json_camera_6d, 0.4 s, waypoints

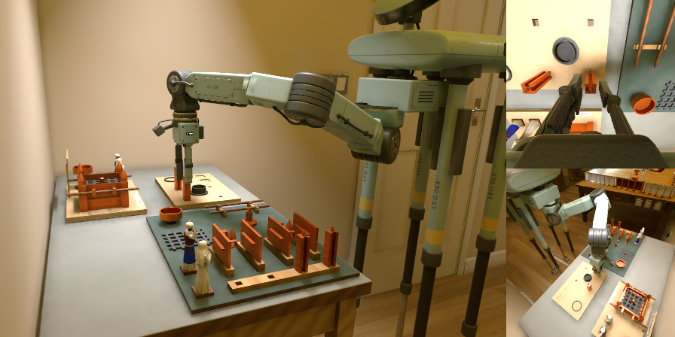R -184 17 1082, -2 97 24, 41 23 -88, 29. Base. Camera 383, 3 -97 -25
{"arm": {"position": [-0.184, 0.017, 1.082], "rotation": [0.911, -0.081, 0.403, 0.411, 0.232, -0.882], "gripper": 0.029}, "base": [0.000, 0.000, 0.000]}

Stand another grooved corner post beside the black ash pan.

{"arm": {"position": [-0.165, -0.028, 1.047], "rotation": [0.911, -0.080, 0.403, 0.411, 0.231, -0.882], "gripper": 0.032}, "base": [0.000, 0.000, 0.000]}
